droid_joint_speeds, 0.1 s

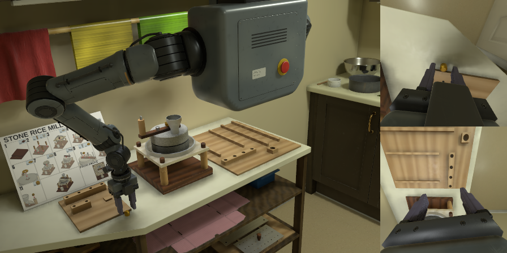R joints 113 51 -128 125 -67 1 58, 384 -266 272, 0 -1 -100, -98 -19 0, 78. L joints 71 56 -126 109 -42 -25 -44, 299 310 33, 0 -1 -100, -1 100 -1, 41. Torso joints 719. Base. Camera -748 723 776, 77 -52 -37, -58 -81 -6

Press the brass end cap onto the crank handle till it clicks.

[0.00, -0.01, 0.00, -0.01, 0.00, 0.00, 0.00, 0.17, -0.14, -0.05, 0.06, -0.14, 0.08, 0.00, -0.08, 0.56, 0.001, 0.000, 0.000, 0.00]
